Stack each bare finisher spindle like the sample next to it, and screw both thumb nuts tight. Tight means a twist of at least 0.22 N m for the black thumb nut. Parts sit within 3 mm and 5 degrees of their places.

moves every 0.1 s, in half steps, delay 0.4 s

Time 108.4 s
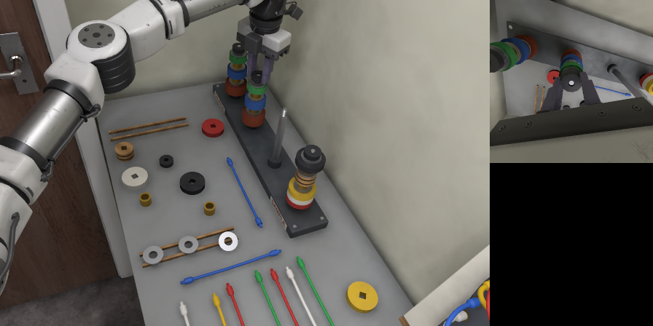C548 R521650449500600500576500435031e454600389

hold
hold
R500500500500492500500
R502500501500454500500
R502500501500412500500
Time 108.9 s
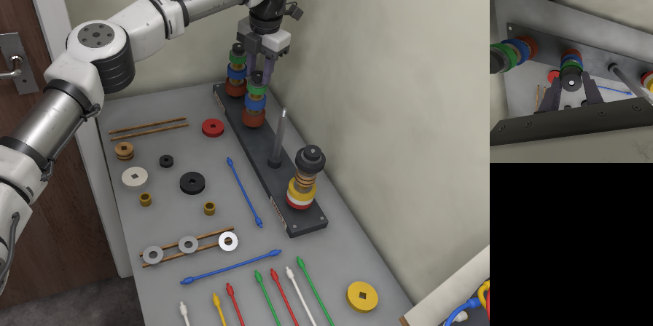C548 R520650449499600500575500434043e453600389

R500500500499390497500
R500502500499386497500e495498502
R500500500500386500500
R500500500500386500500e502494501
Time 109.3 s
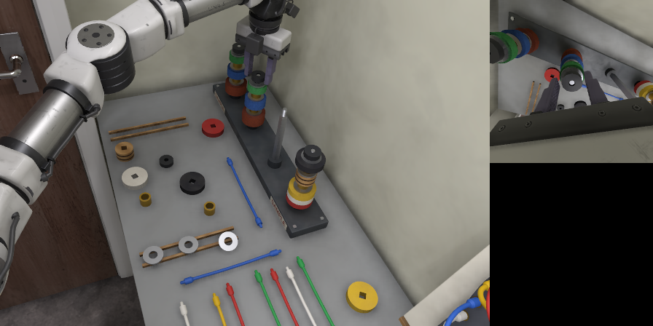C548 R520650449499600500588501453044e453600389

R500500500498386499500
R500500500498386499500e501496498
R500500500498388499500
R500500500500388500500
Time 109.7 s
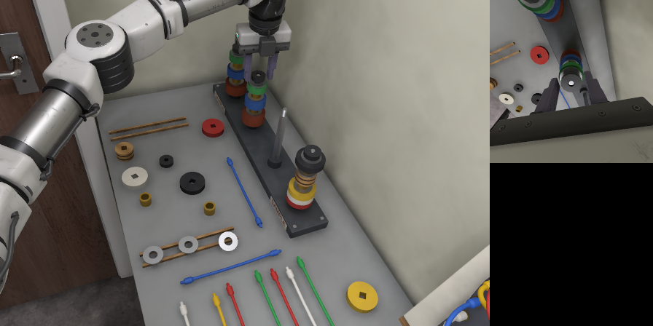C548 R520650449500600500594500533044e453600389

R500500500500386500500e498496499
R500500500498386499500
R500498500498386499500e499494497
R500500500498386499500
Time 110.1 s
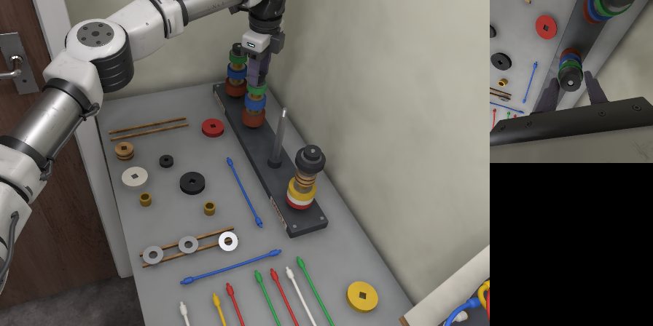C548 R520650449500600500539500592044e453599389

R500500500500386500500e499490497
R500502500500386500500
R500500500498386499500
R500498500499386497500
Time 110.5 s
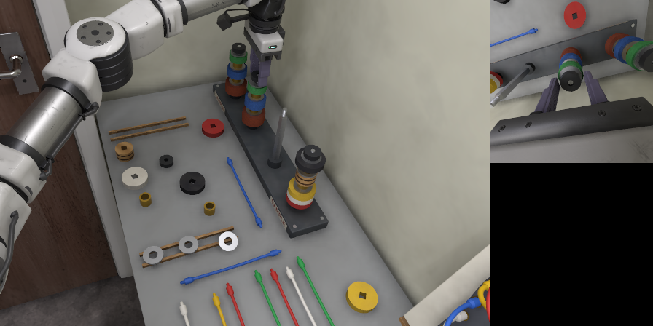C548 R520650449500600500458500591044e453599389

R500500500500386500500e499492497
R500500500500388500500
R500498500498388499500
R500500500499386497500e498494499
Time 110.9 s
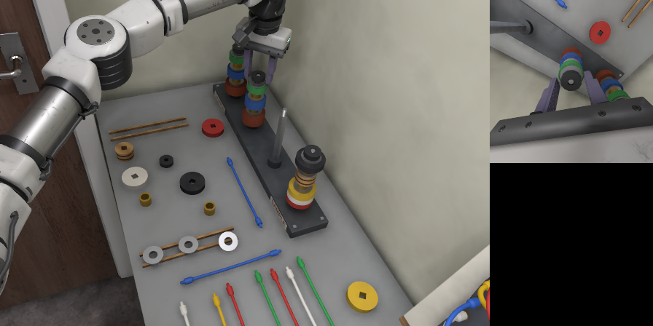C548 R520650449500600500405500530044e453598389

R500502500499386497500
R500500500498386499500
R500500500498386499500e503492497
R500500500500386500500
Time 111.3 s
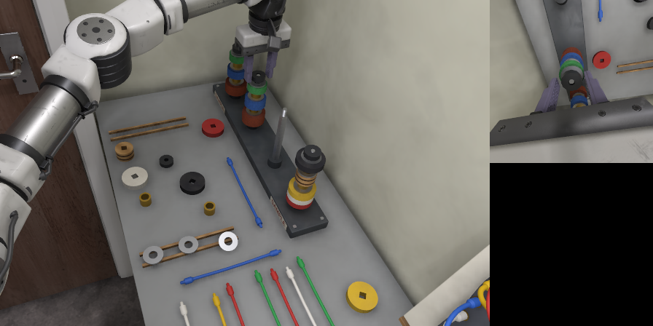C548 R520650449500600500413500450044e453597388

R498498499500386500500
R500500500498394499500
R500502500498434499500
R500500500500474500500
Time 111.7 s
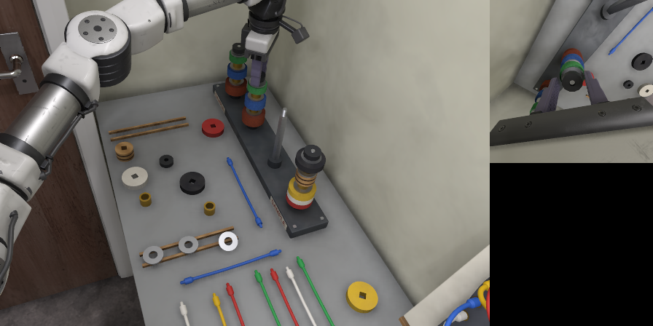C548 R520650449500600500479500402044e453596388

hold
R500498500500500500479
hold
hold
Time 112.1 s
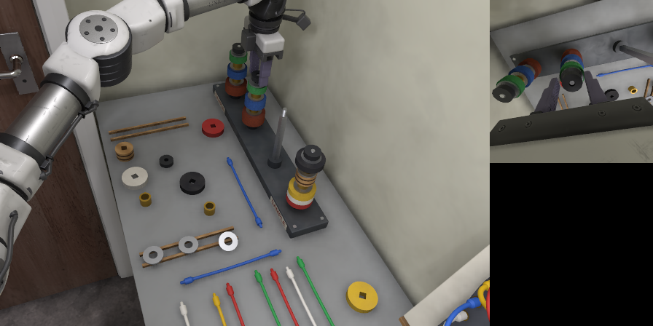C548 R520650449500600500538500408044e454595388

hold
hold
hold
R499500502502508501500
R499502502502546501500e498494499
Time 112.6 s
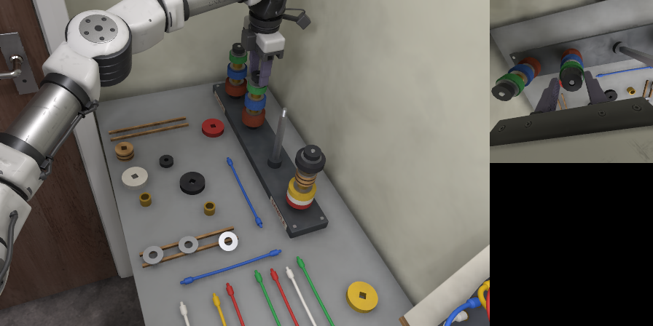C548 R520650449500600500539500408044e454595388

R499502502502588501500
R499502502502610501500
R499502502502614501500e496502500
R499502502502614501500
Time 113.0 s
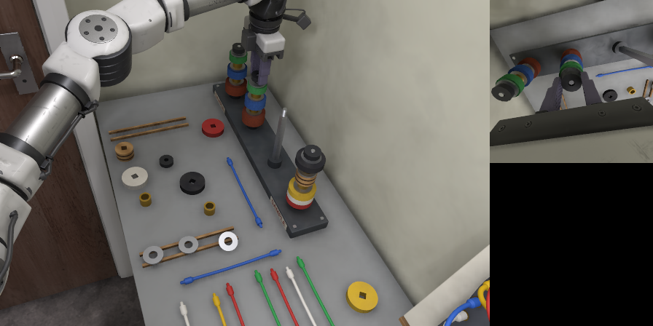C548 R520650448500600500537500407033e454595388

R499502502502614501500
R499502502503614499500
R498502504503614499500e495500502
R498502504504614500500
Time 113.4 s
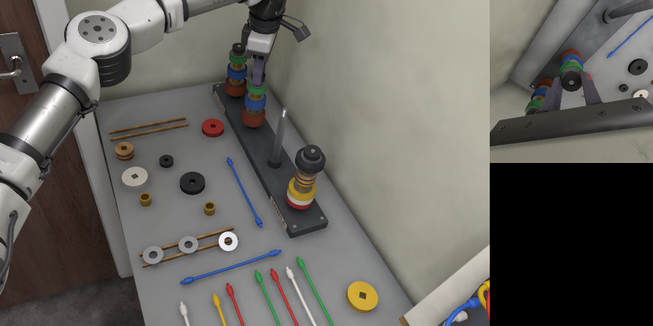C548 R520650448500600500467500406033e453595388

R500502504504612500500
R501502503503612499500
R501502503503614499500e498502504
R500502504503614499500
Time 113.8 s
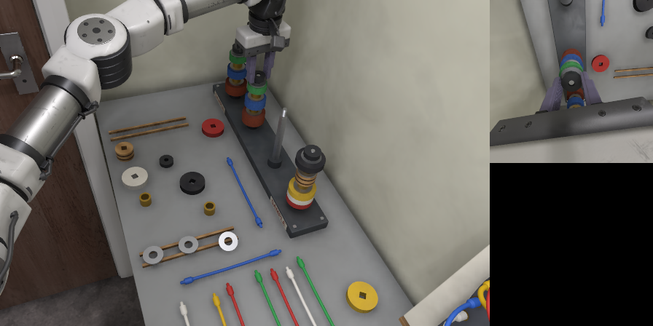C548 R520650448500600499408500461033e453597388

R500502504503614499500
R501502503502614501500e500502500
R501502503502614501500
R501502503503614499500
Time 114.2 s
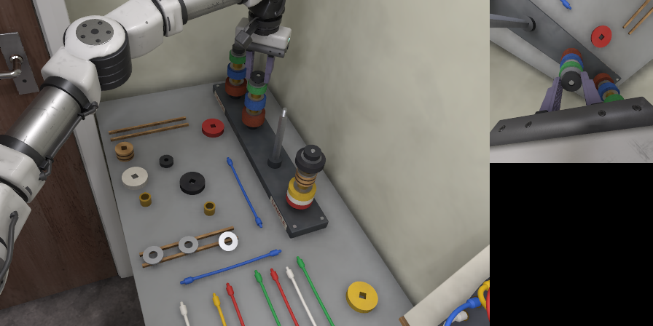C548 R520650448500600500409500542033e453598389

R501502503503614499500e499500502
R501502503502614501500
R501502503502614501500
R502502501503614499500
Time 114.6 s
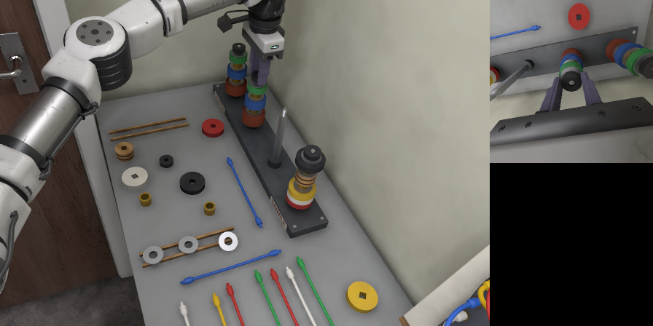C548 R520650448500600499470501595033e453598389

R502502501503614499500e496498500
R502502501503614499500
R502502501503614499500
R502502501503614499500
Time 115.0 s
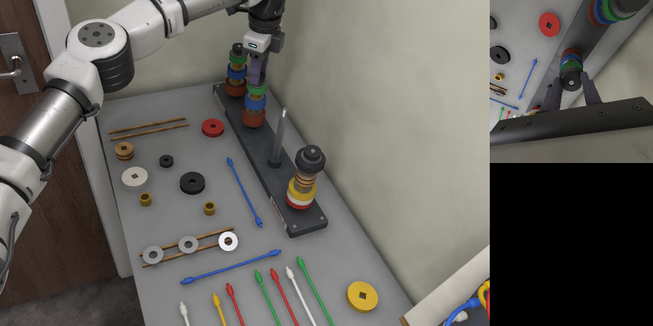C548 R520650448500600499550501587033e453599389

R500502500503614499500e492498503
R500502500503614499500
R500502500500606500500
R500502500500568500500
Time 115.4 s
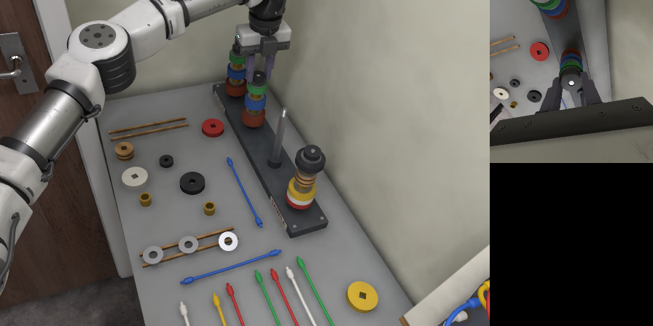C548 R520650449499600499598501521033e454600389

hold
hold
hold
R499502502500500500511
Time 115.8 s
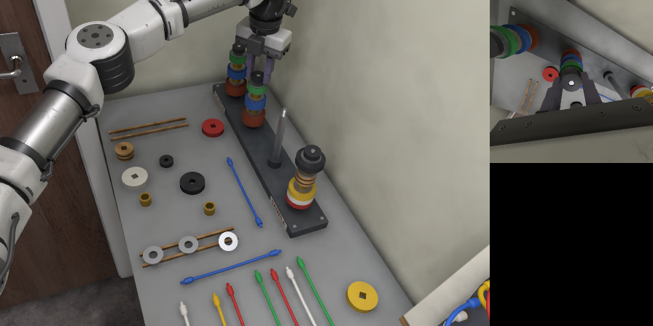C548 R520650449500600500583500444033e453600389

hold
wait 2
R500500500
hold
R501498498500476500500
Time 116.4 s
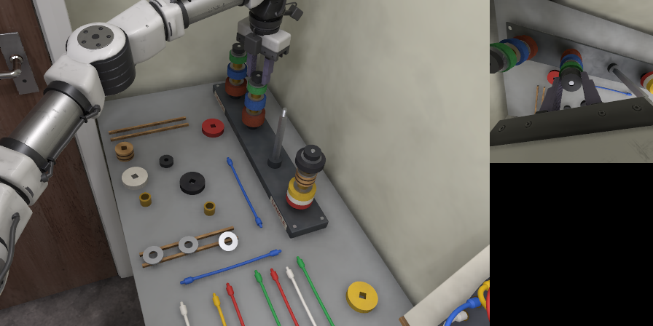C548 R520650449500600500576500435033e453601389

R500500500500430500500e500496500
R500502500498398499500
R500500500498388499500e501496498
R500500500500388500500
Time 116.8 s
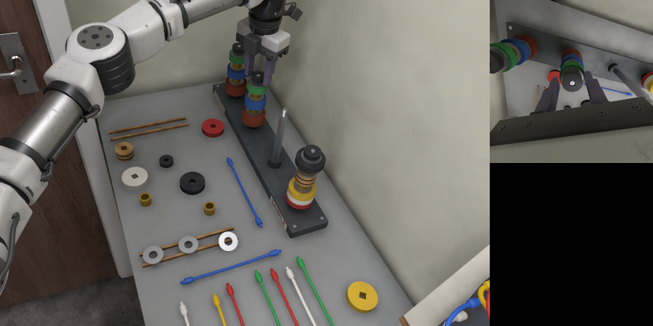C548 R520650449500600500576500435044e453601389

R502498501500388500500e499494497
R501500498500386500500
R500500500500386500500
R500500500498386499500e499494497
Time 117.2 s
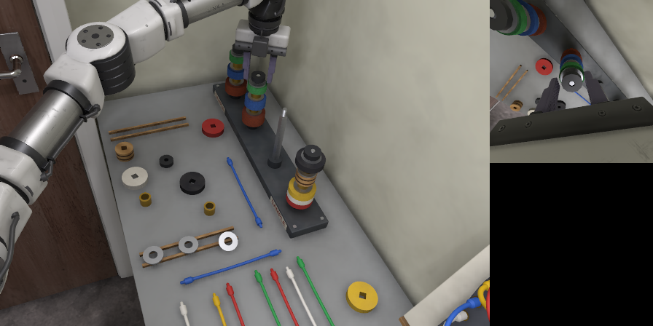C548 R520650449500600499600500493044e453600389

R500500500499386497500
R500498500500386500500
R500500500500386500500
R500502500498388499500e501492498
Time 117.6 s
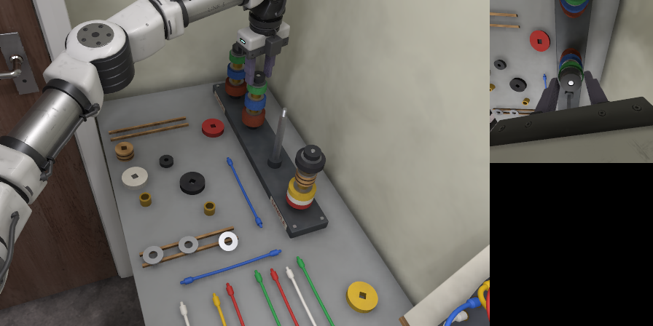C548 R520650449500600500573500569044e453600389

R499500502498388499500
R500498500500386500500
R501500498500386500500
R500500500499386497500e496492500
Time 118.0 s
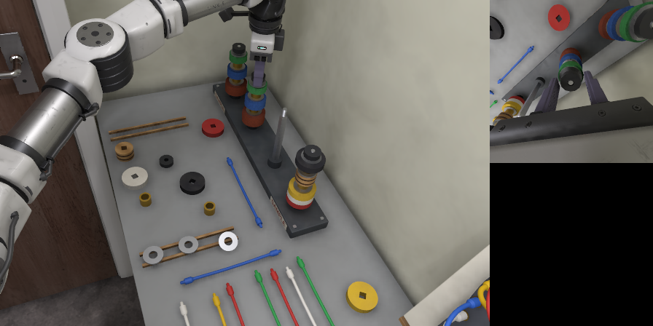C548 R520650449500600500498500600044e453599389

R500500500499386497500
R498500499498388499500
R500500500498388499500
R500500500498386499500e503492499
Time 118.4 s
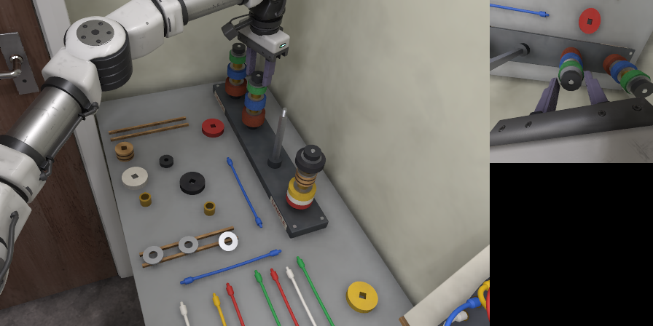C548 R520650449500600501425500566044e453598389

R500500500500386500500
R500498500500386500500
R500502500498386499500e503494497
R500502500498386499500
